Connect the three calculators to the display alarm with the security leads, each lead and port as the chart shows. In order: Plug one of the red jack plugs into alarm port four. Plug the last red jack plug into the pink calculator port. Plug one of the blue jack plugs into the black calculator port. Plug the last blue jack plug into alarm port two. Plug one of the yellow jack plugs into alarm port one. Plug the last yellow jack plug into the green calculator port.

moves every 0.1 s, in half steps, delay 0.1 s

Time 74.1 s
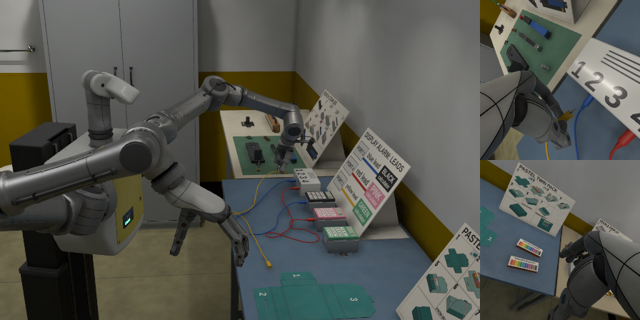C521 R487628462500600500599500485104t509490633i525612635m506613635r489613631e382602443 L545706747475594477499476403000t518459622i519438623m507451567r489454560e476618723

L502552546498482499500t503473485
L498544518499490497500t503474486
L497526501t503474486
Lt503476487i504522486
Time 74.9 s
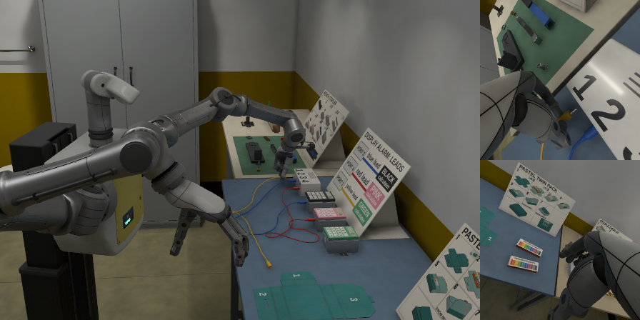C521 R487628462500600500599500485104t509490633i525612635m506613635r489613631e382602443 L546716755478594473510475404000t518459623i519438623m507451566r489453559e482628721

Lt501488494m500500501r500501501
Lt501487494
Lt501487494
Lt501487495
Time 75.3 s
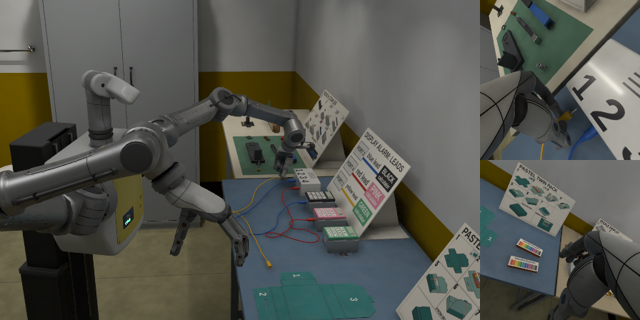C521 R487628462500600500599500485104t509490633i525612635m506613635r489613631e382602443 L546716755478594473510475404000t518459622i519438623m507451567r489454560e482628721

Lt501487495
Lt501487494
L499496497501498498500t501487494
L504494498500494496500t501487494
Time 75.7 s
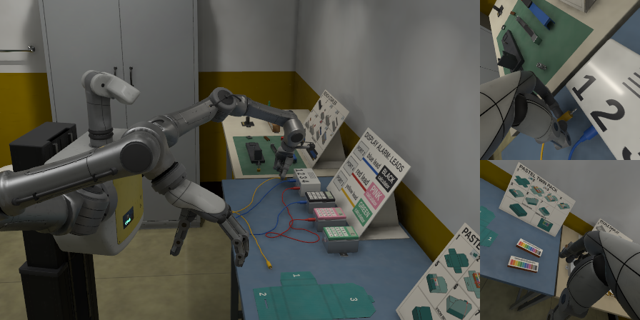C521 R487628462500600500599500485104t509490633i525612635m506613635r489613631e382602443 L546716755478594473510475404000t518459623i519438623m507451567r489454560e482628721

L507492497501492491500t501487494
L507492497501492491500t501487494
L510492499501494494500t501487494
L513496501500496496500t501487494
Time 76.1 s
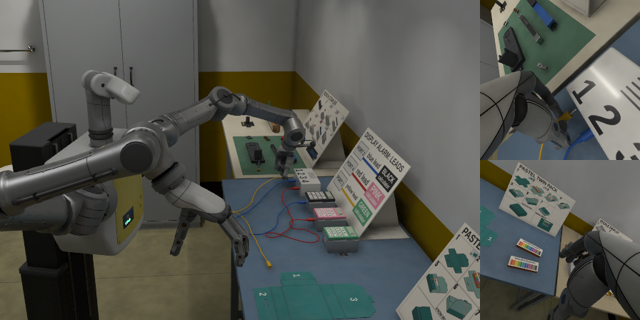C521 R487628462500600500599500485104t509490633i525612635m506613635r489613631e382602443 L549715755485595473514475404000t518459622i519438623m507451567r489454560e481628721

L514498499t501487494
L514498499t501487494
L509496501t501487494
Lt501487494
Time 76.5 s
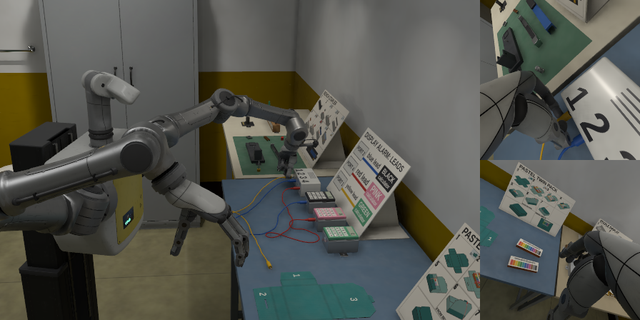C521 R487628462500600500599500485104t509490633i525612635m506613635r489613631e382602443 L552715755486595472514474404000t518459622i519438623m507451567r489454560e484629719

Lt501487494
Lt501487494
Lt501487494
L503498499t501487494
L507498500t501485493i503513493
L513498498t501482492i503516491
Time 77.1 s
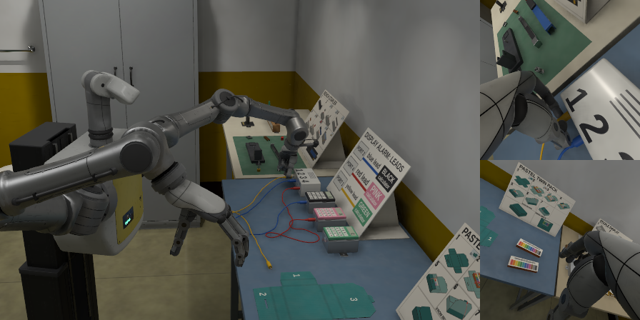C521 R487628462500600500599500485104t509490633i525612635m506613635r489613631e382602443 L552715755486595473514475404000t518459622i519438623m507451567r489454560e484630719

L515496498t502479490i504519489
L515498498t502477489i503521487
L517498496t502475487i503523485
L515498498t503473485i506524484
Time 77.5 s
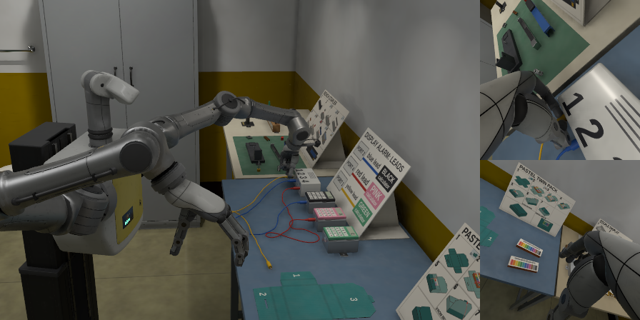C521 R487628462500600500599500485104t509490633i525612635m506613635r489613631e382602443 L554715755486595473515475404000t518459623i519438623m507451567r489454560e487632717

L514498499t503474485
L508498498t503474486
L502498497t503473485
L499498497t503474486
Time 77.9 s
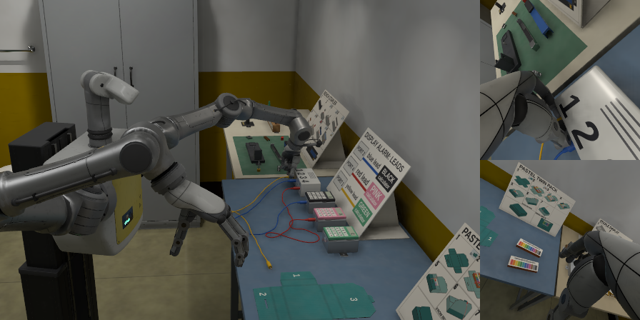C521 R487628462500600500599500485104t509490633i525612635m506613635r489613631e382602443 L555715755486595473515475404000t518459623i519438623m507451567r489454560e487632717

L499498497t503474486
Lt502474486
Lt502474486
Lt502474486
Lt501486494i503513493
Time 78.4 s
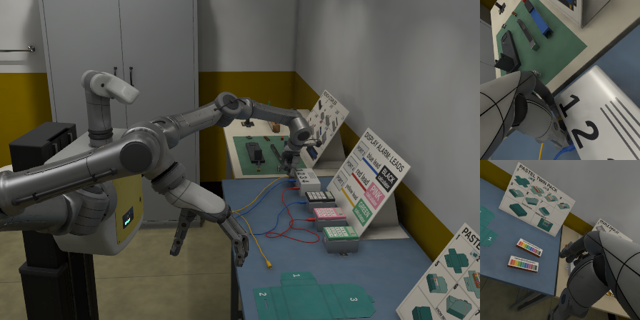C521 R487628462500600500599500485104t509490633i525612635m506613635r489613631e382602443 L555715755486595473514475404000t518459622i519438623m507451567r489454560e487632717

Lt500499500i500501500
L499498497t500501500i500499500
Lt500501500
Lt500501499i500500499
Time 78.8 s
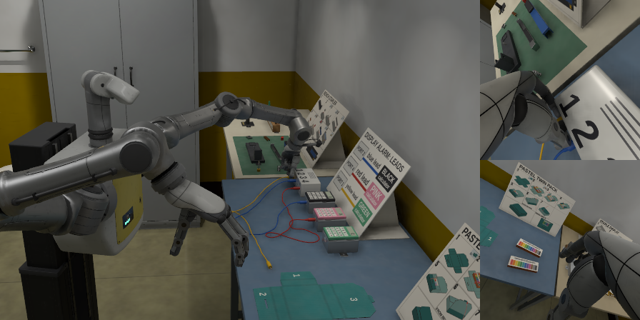C521 R487628462500600500599500485104t509490633i525612635m506613635r489613631e382602443 L555715755486595473514475404000t518460623i519436624m507451567r489454560e487632717

Lt500502500i500500499
Lt499505500i499496500m500500501
Lt499507500i499494500m500501506r500502505
Li499494500r500503507
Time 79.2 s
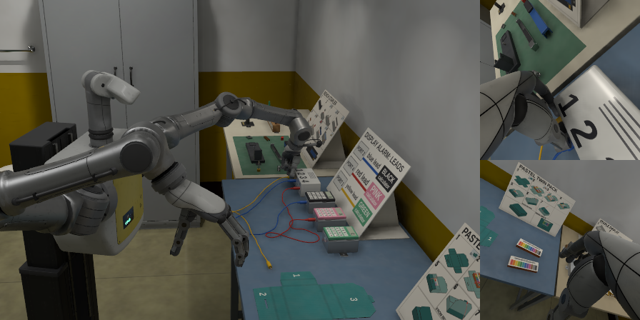C521 R487628462500600500599500485104t509490633i525612635m506613635r489613631e382602443 L555715755486595473514474404005t517463622i518433624m507451568r489454560e487632717

Li500498500m499500506r500502508
Li500501500m499500506r500501506
Li500502500m500501506r500500504
L492496498
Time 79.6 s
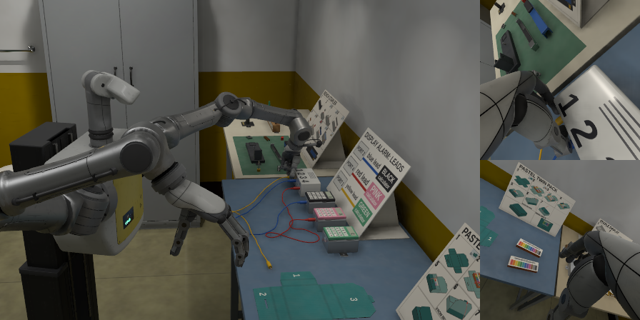C521 R487628462500600500599500485104t509490633i525612635m506613635r489613631e382602443 L555715755486595473514475404010t517467622i518430624m506452577r489457570e487632717

L483498497m500500502
L476498497m500500501e490482508
L473498498
L478496498m500500501
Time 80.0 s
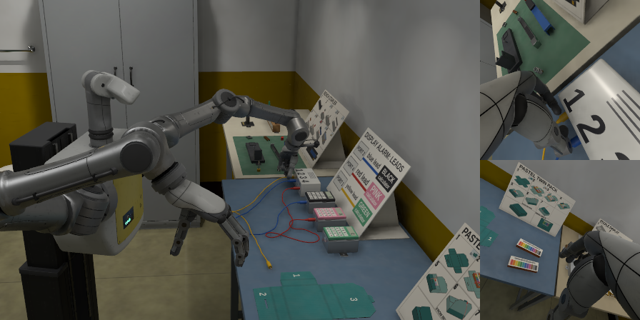C521 R487628462500600500599500485104t509490633i525612635m506613635r489613631e382602443 L551715755486595473514475404009t517468622i518431624m507453580r489456571e484628719

hold
L496498500
hold
hold
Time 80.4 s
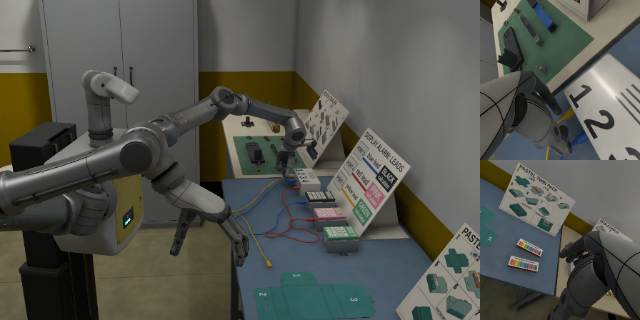C521 R487628462500600500599500485104t509490633i525612635m506613635r489613631e382602443 L550715754486595473514475404009t517468622i518431624m507453580r489456571e482627720

L499478502502502501500
L501456498502506501500
L500436477502516501500
L497430447503524502500
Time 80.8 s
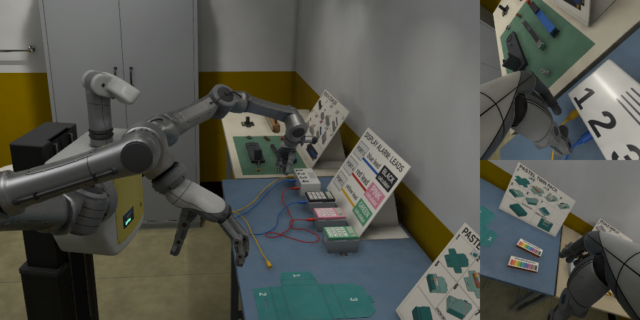C521 R487628462500600500599500485104t509490633i525612635m506613635r489613631e382602443 L550708753484595474509476403009t517468622i518431624m507453580r489456571e481623721

L493434420504530500500
L488444406504530500500
L484454396503530502500
L484460392505530503500
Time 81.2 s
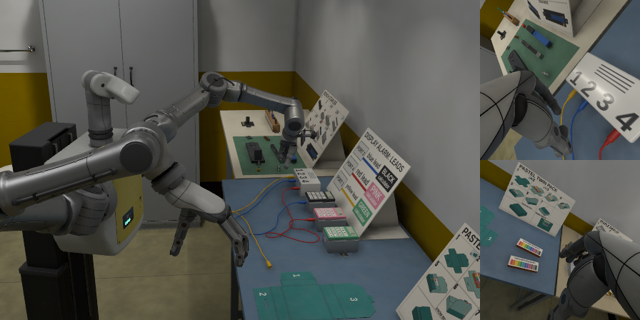C521 R487628462500600500599500485104t509490633i525612635m506613635r489613631e382602443 L548696735480596482489479403009t517468622i518431624m507453580r489456571e473612723

L484466389503528502500
L484470389503528502500
L481476390503526502500e507478488
L480480387503526502500e515478483
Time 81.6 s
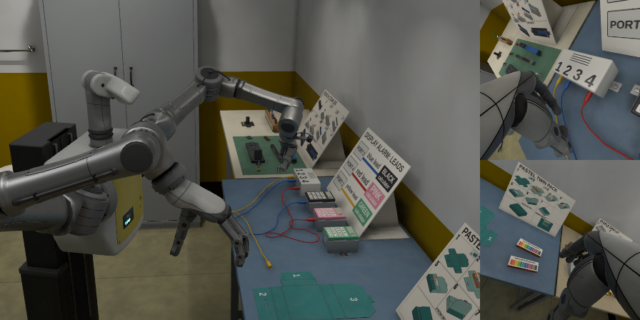C521 R487628462500600500599500485104t509490633i525612635m506613635r489613631e382602443 L546691716477597489471483406009t517468622i518431624m507453580r489456571e471609723

L481482385502526501500e520480479
L480486387502526501500
L480488387502526501500
L480490387503526502500
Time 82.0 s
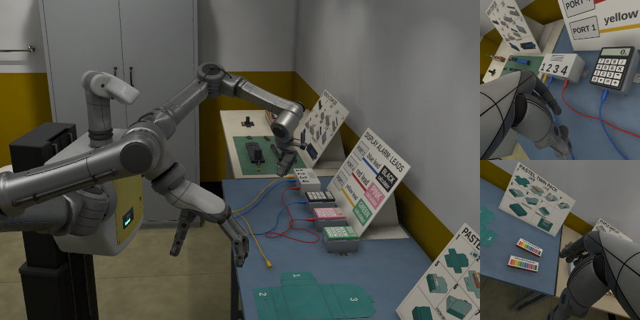C521 R487628462500600500599500485104t509490633i525612635m506613635r489613631e382602443 L542687690476597498452486413009t517468622i518431624m507453580r489456571e475604718

L480492387504526500500
L480496387503526499500e548480452
L480498387503526499500
L479500389503526499500
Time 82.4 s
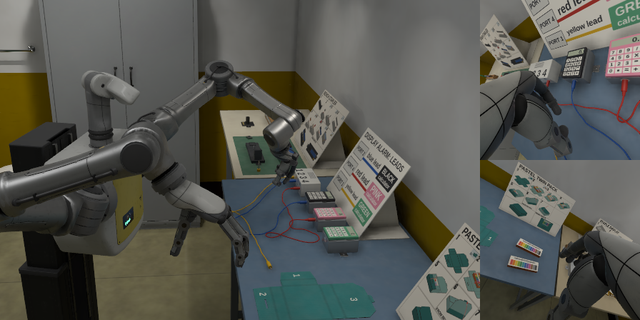C521 R487628462500600500599500485104t509490633i525612635m506613635r489613631e382602443 L539686670476597505438489422009t517468622i518431624m507453580r489456571e482601712

L479502389501526498500
L481504390501526498500
L480508391503526499500e557490422
L478512390504528498500e557492415
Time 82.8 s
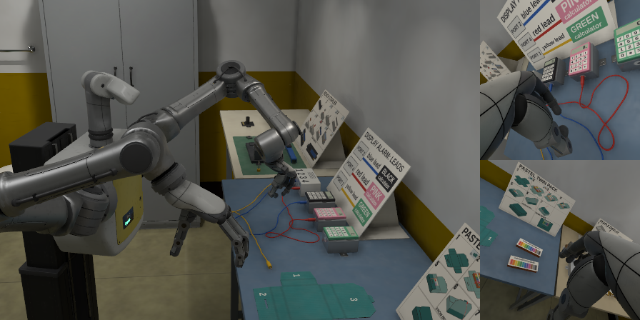C521 R487628462500600500599500485104t509490633i525612635m506613635r489613631e382602443 L534687644479597512423492437009t517468622i518431624m507453580r489456571e497598695

L478514390502528497500e553496410
L477518392502528497500e549502408
L479522393501528498500e547508404
L478526395502528497500e543514402
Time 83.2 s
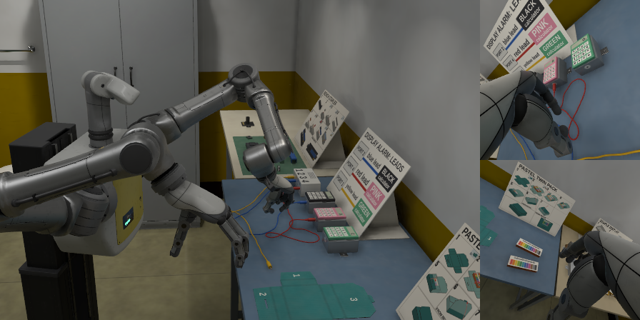C521 R487628461500600500599500485104t509490633i525612635m506613635r489613631e382602443 L531691621484597519412495453009t517468622i518431624m507453580r489456571e507598675

L478534398500528496500e538518399
L477542404500530496500
L479554419500530496500
L482564437500528496500
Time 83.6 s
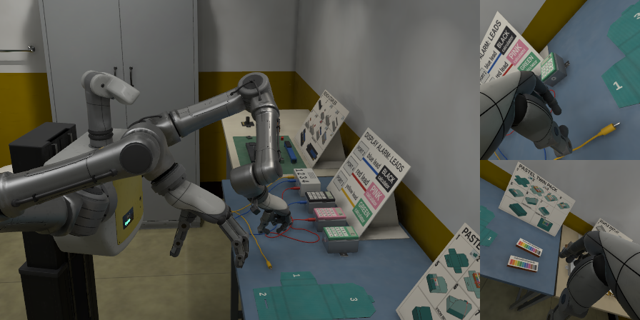C521 R487628461500600500599500485104t509490633i525612635m506613635r489613631e382602443 L527700601492597523404498473009t517468622i518431624m507453580r489456571e515603654

L487560468499520497500
L491548495499510497500
L497526505498504499500
hold
